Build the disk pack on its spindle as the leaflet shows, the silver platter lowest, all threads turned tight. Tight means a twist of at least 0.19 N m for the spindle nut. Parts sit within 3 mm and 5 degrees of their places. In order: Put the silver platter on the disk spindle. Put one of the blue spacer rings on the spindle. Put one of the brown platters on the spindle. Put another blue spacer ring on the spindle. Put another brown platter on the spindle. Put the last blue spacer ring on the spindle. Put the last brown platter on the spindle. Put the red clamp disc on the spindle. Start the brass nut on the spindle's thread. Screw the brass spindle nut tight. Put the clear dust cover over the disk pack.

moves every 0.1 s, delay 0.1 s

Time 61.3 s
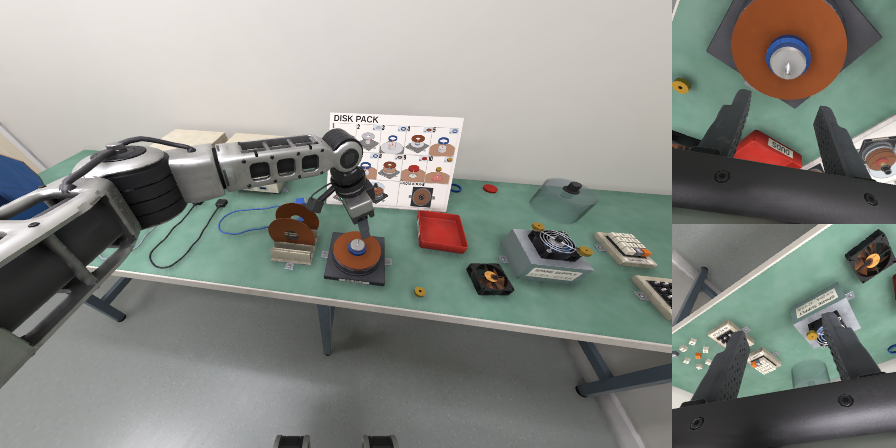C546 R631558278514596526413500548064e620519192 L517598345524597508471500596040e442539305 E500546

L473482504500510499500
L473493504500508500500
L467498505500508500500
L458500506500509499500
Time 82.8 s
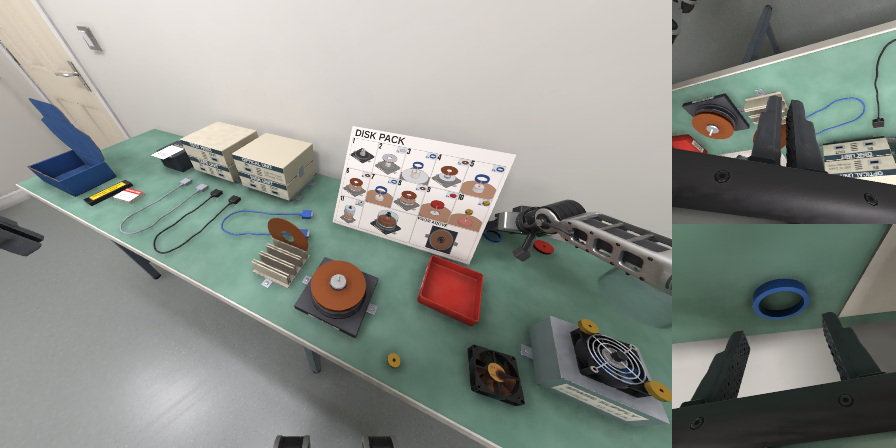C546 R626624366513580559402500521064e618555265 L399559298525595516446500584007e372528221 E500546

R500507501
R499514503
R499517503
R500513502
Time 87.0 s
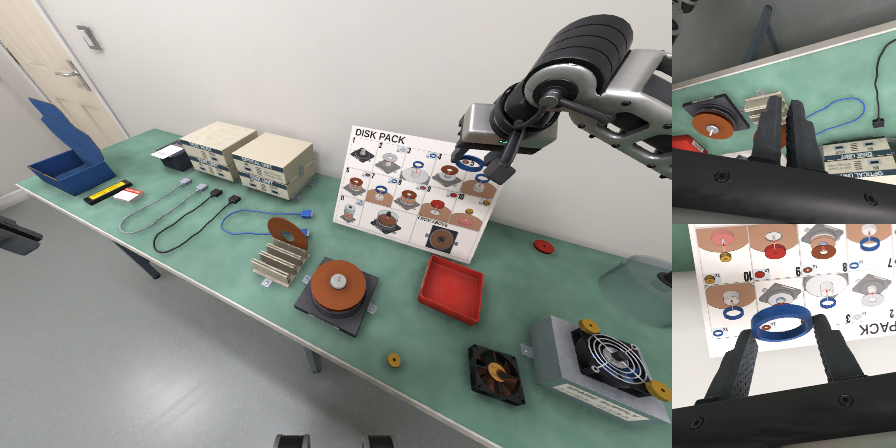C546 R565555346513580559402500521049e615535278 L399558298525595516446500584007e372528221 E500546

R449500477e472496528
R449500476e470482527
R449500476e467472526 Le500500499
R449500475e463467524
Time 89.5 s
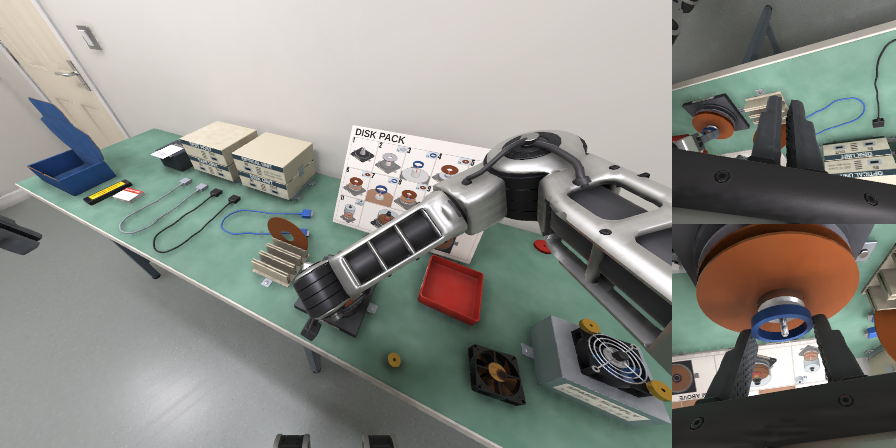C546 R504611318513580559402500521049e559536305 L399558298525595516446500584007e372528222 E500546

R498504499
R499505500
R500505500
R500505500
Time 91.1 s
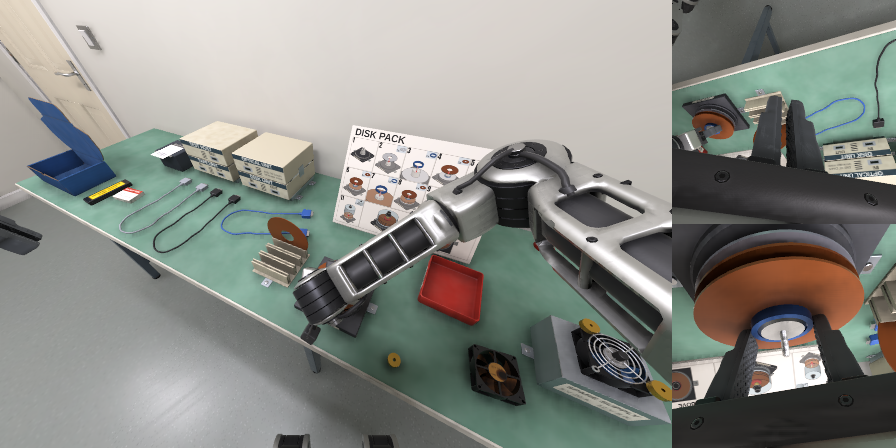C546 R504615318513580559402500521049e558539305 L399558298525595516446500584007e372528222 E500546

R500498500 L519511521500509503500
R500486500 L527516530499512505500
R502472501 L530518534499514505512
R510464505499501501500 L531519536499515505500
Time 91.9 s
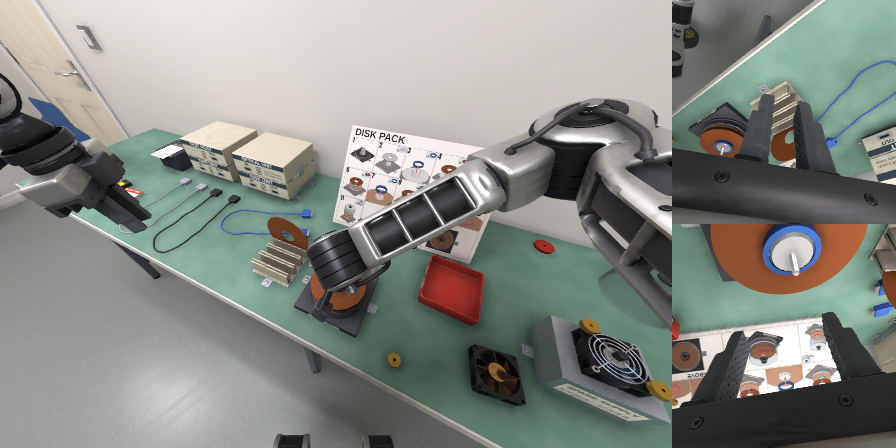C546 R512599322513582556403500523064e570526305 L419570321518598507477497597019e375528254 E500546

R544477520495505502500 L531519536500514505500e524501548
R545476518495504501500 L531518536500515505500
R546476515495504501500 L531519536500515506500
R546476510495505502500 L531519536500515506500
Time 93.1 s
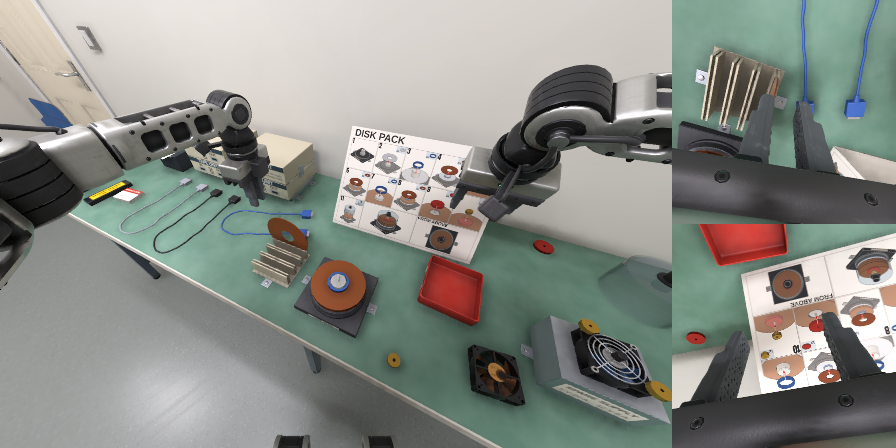C546 R570569327514593534409499542064e621515267 L453591360500600500533500594019e415534299 E500546

R543480481495504501500
R535484485496503501500 L500500500
R524488490498503500500
R512494495
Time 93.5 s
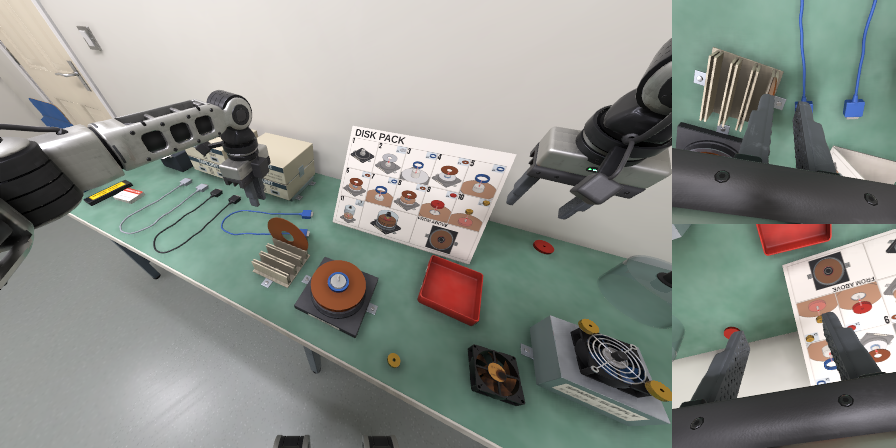C546 R588560319513595527412499547064e628519252 L453591360500600500533500594019e414534299 E500546

R504498499499501500500
hold
hold
B499500499
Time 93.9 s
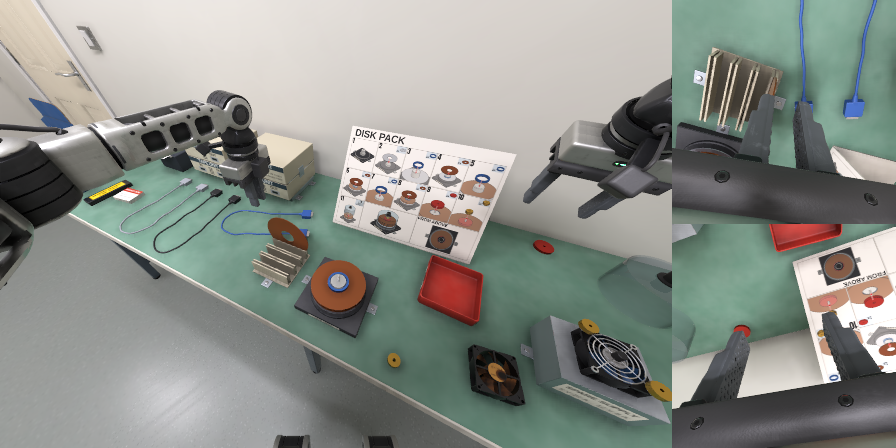C546 R591559318514596526412500548064e629520250 L453591360500600500533500594019e414534299 E500546

B490500489
B476501473
R501499497 L502498498 B465501459
R502499495 B464501458
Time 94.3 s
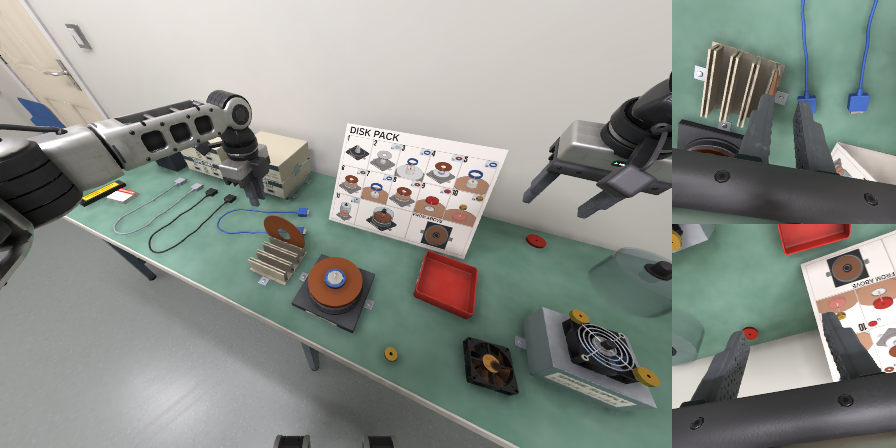C546 R591559318514596525413500549064e629519249 L453592360500600500533500594019e415534298 E500546

B474501470
R499501503
R497501504 L497503503
hold
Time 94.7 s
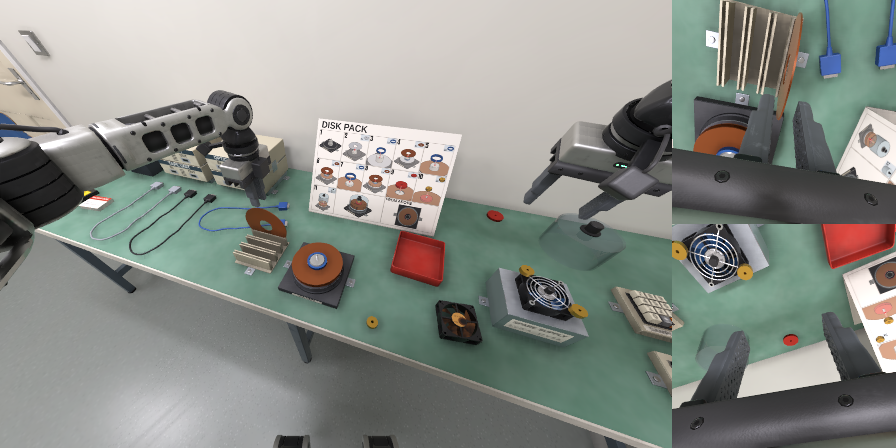C545 R591559318514595526412499548064e629520250 L453591360500600501533499594019e414534300 E500546

R500500500 L500500500
hold
hold
hold
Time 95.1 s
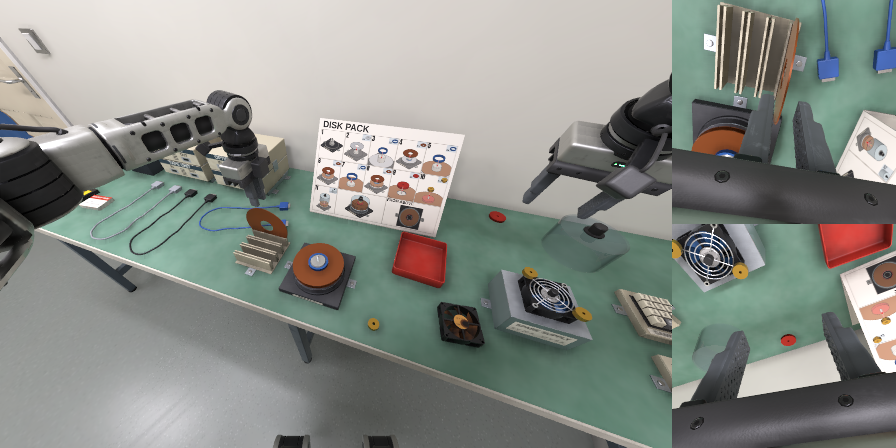C546 R591559318514596526413500549064e629520250 L453591360500600501533499594019e414534299 E500546

L501508500
L502516501
L502520501
L501517501
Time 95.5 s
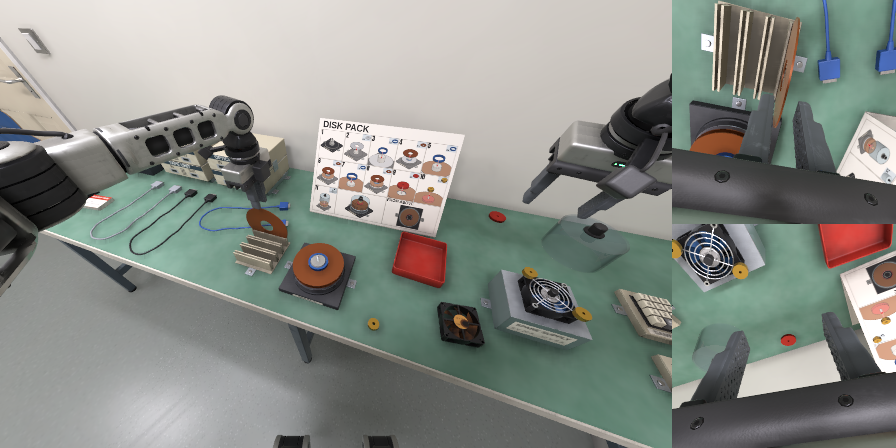C546 R591559318514596526413500549064e629520250 L453594360500600500533500594019e415536299 E500546

L500515500
L500513499
L500508499
L500503500
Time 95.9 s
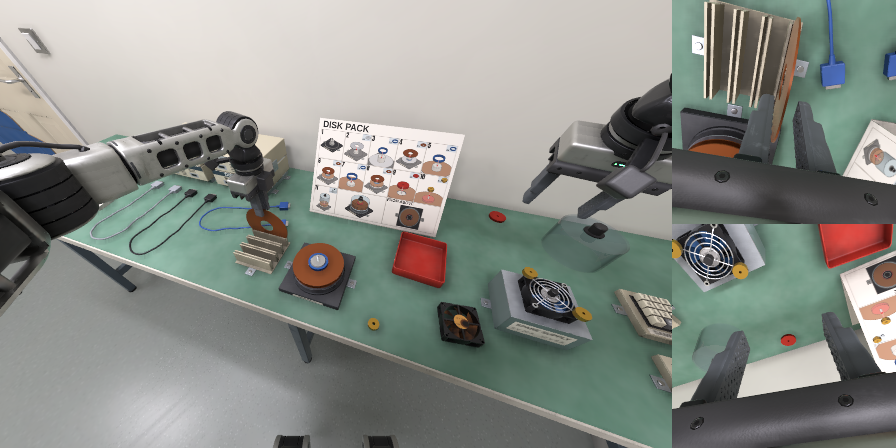C546 R591559318514596526413500548064e629520250 L454601360500600500533500594019e416539299 E500546

hold
L500500500500500500482
hold
hold
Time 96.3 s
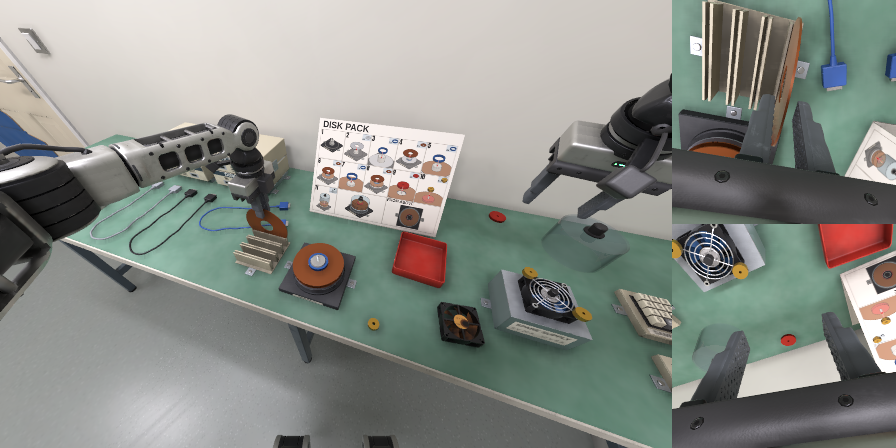C546 R591559318514596526413500548064e629520250 L454602360500600500533500594004e416539299 E500546

hold
hold
hold
L500486501
L500472501
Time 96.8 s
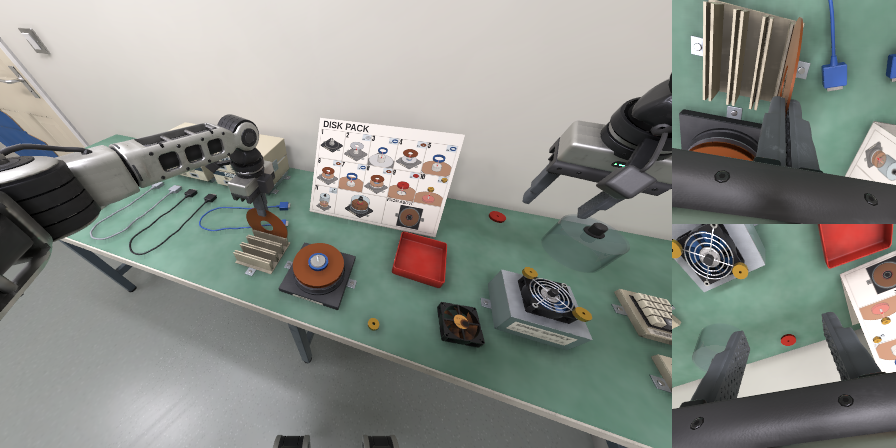C546 R591559318514596526413500549064e629520250 L454601360500600500533500594001e416539299 E500546

L502463500500500500500
L506464498
L518468494e505482504
L532472489
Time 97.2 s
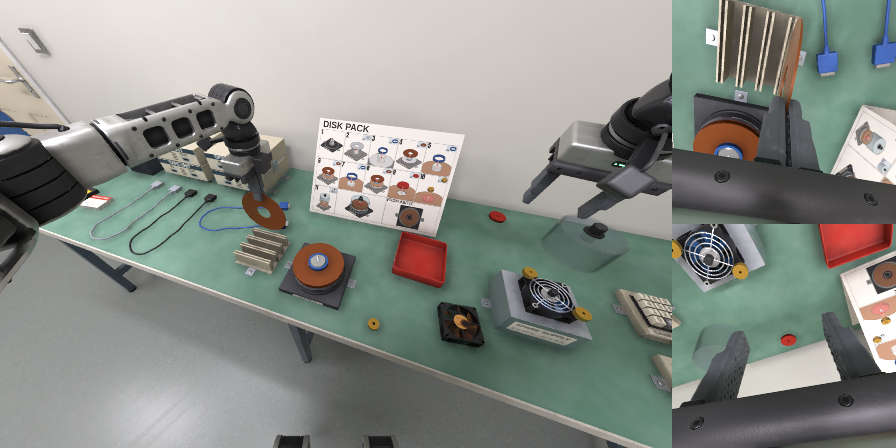C546 R591559318514596526413500549064e629520250 L455587360500600500533500595002e416534299 E500546

L542477486501500500500
L547483485503500499500
L544492487508500497500
L539500490514500495500
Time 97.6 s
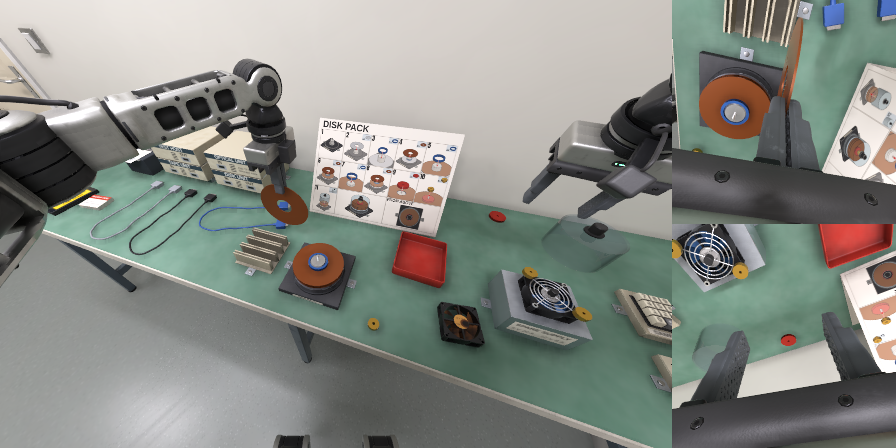C546 R591559318514596526413500549064e629520250 L473578354501600504533496594001e421529301 E500546

L530507493517500494500
L523510496518500494500
L518512498517500493500e488506495
L516512498517500493500e490509495
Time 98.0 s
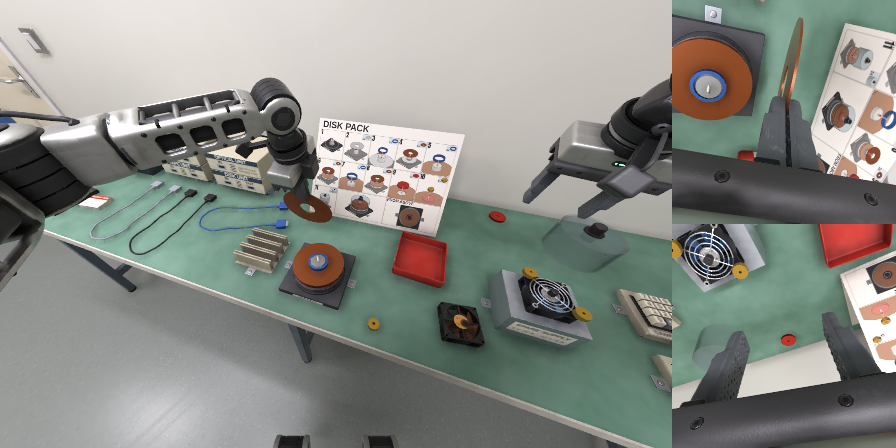C546 R591558318514596526413500548064e629520250 L485581351509596528531470590001e418531300 E500546

L514512498517500494500e491512495
L513512497518500494500
L511514496518500494500
L510512496518500494500
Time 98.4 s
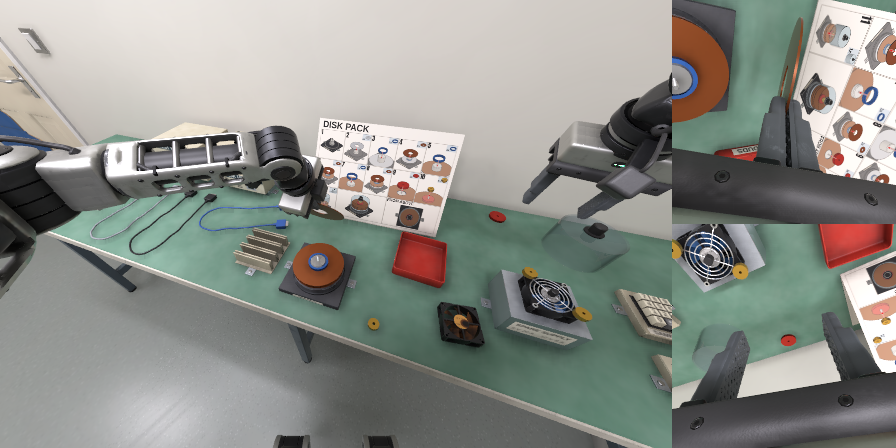C546 R591559318514596526413500548064e629520250 L491586350517584552527446579001e414536298 E500546

L508512496517500494500
L507512496517500494500
L505512495518500494500
L504511494518501494500
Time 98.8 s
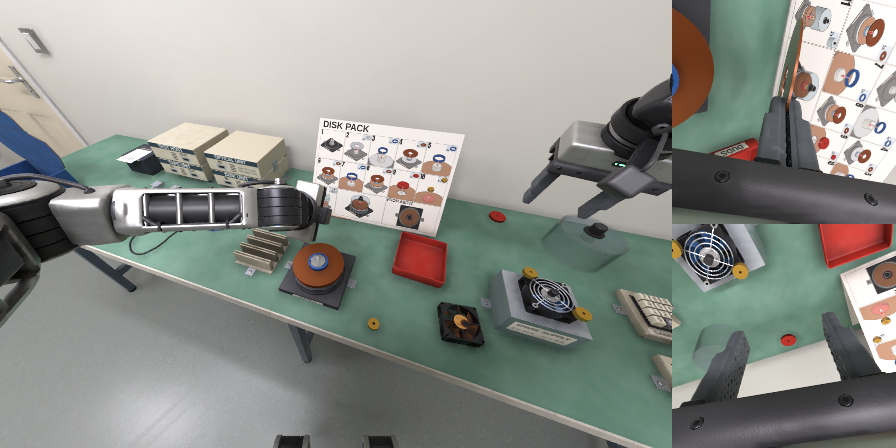C546 R591559318514596526413500549064e629520250 L495592348524566571521425563001e412545295 E500546

L503509494515501495500
L501508494513500496500
L500509493513500496500
L498510490514500496500e497520488
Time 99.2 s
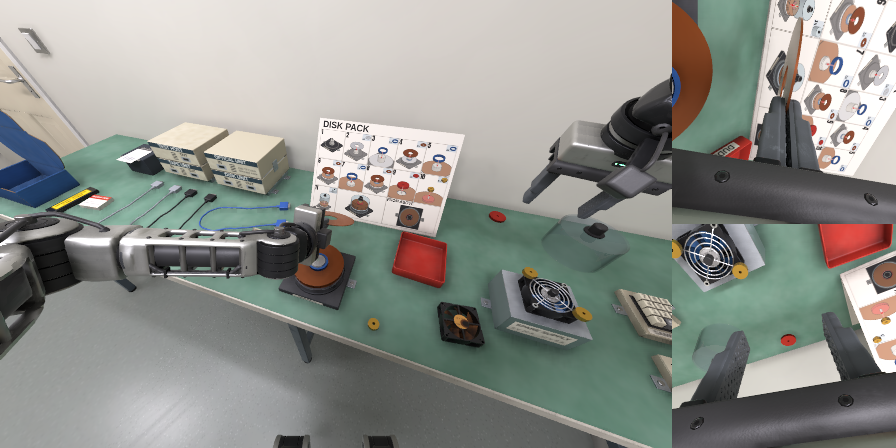C546 R591559318514596526413500549064e629520250 L496596345529548583515412545001e410555291 E500546

L496512484516500495500
L494513477517500494500
L490513465516500494500
L487512457515500495500e490522474
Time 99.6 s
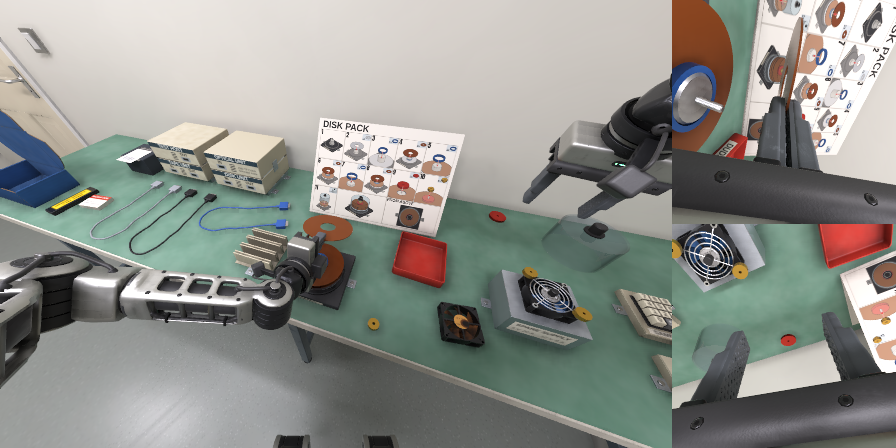C546 R591559318514596526413500548064e629520250 L494601337532526591508403525001e408565284 E500546

L487513457512500496500
L489514464509500497500
L493516479505500499500
L497517492
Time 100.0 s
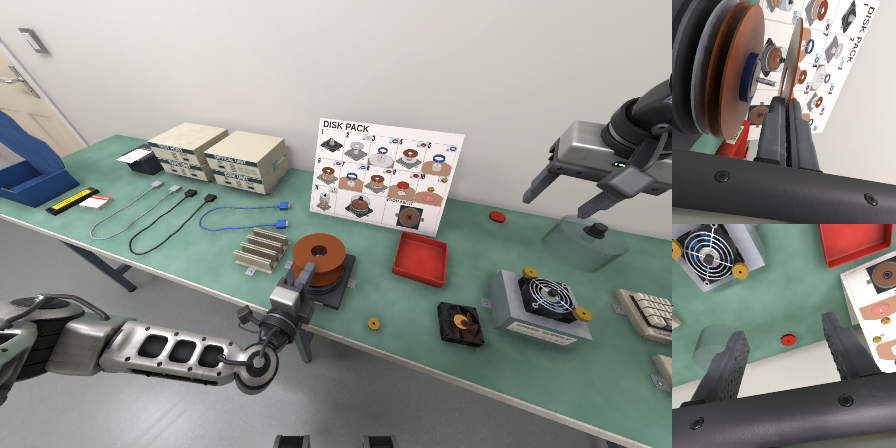C546 R591559318514596526413500548064e629520250 L488608320532510594503401510001e404574273 E500546

L500511499
hold
hold
L500500501
hold
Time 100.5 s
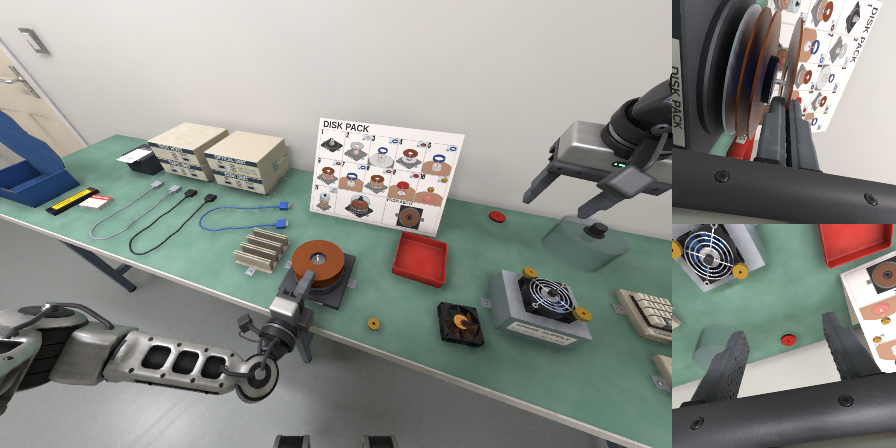C546 R591559318514596526413500549064e629520250 L488611320532509594503400509001e405576271 E500546

L500502500
L499504500
L499506500
L499505500
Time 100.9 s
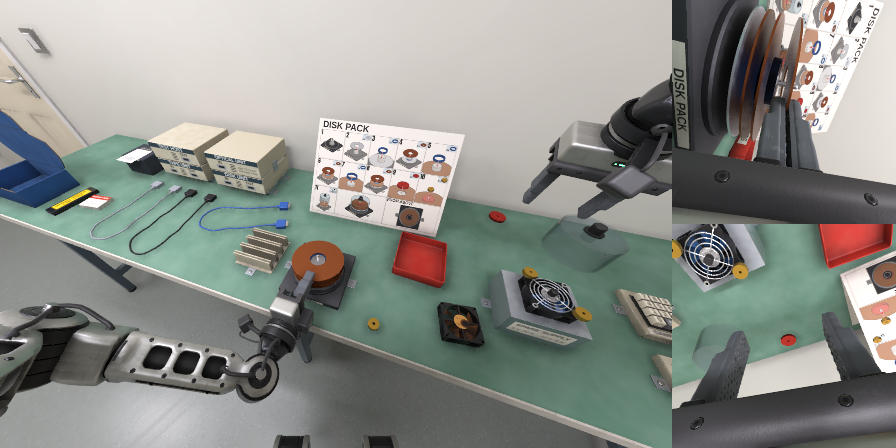C546 R591559318514596526413500549064e629520250 L488613320532509594503400509001e405576271 E500546

L500503500
L500501500
hold
L500500500500500500500
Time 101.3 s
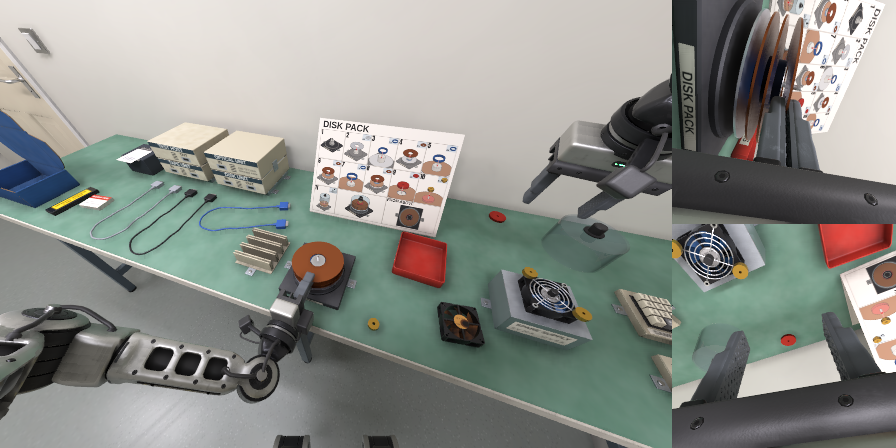C546 R591559318514596526413500549064e629520250 L488614320532509594503400509001e405577271 E500546

R502501501 L500500500500500500510
R511508509502502499500 L500500500500500500507
R522516519504504497500 L500500498
R531522527505506496500 L497500491
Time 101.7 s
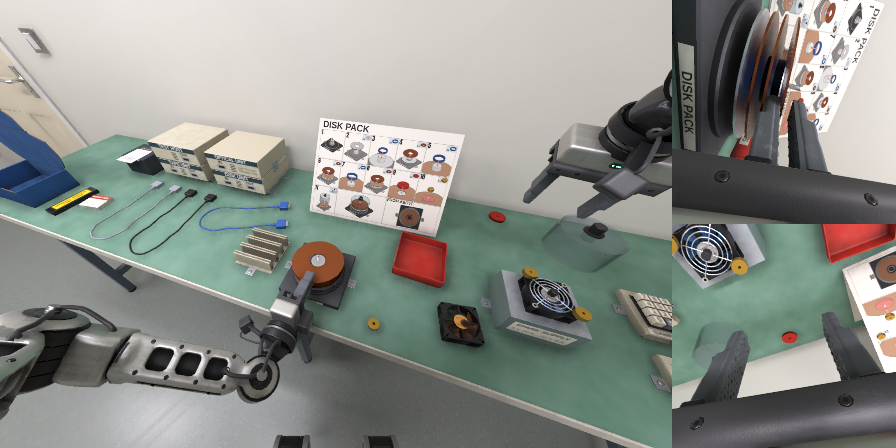C546 R594561320516595528414500550064e629520250 L488614320532509594503400508007e405577271 E500546

R536524531505507495500 L494498485e495498496
R538525532506507495500 L494493485
R538526532507507495500 L496487490500500500500
R538527532507507495500 L492478498498500501500
